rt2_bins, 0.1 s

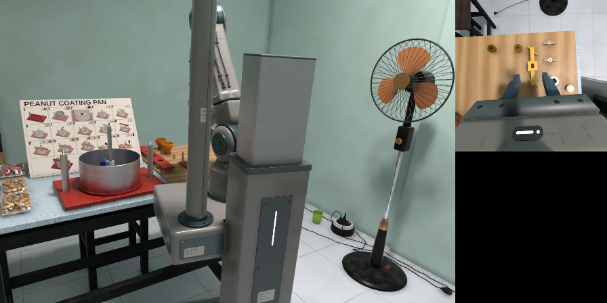R 476 -104 101, 14 -47 -87, -96 -28 0, 46. Base. Camera -785 360 489, 89 -36 -29, -35 -93 7

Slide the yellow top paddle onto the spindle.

0 128 124 121 129 128 126 148 128 128 128
